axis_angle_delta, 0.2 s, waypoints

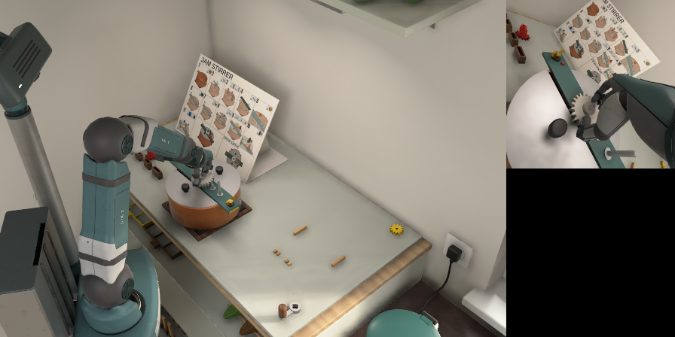R 307 450 138, 0 3 -100, 53 85 2, 21, tips 16 22 107, 17 71 107, 6 44 65. Base. Camera 299 -886 1270, 9 76 -64, 99 -15 -4

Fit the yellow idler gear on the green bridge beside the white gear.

position: 0.1 0.0 0.0; rotation: 0.78 0.14 -0.61 0.2; gripper: 2.2; thumb: 0.0 -0.1 0.0; index: 0.0 0.2 0.0; middle: 0.0 -0.1 0.7
base: 0.0 0.0 0.0
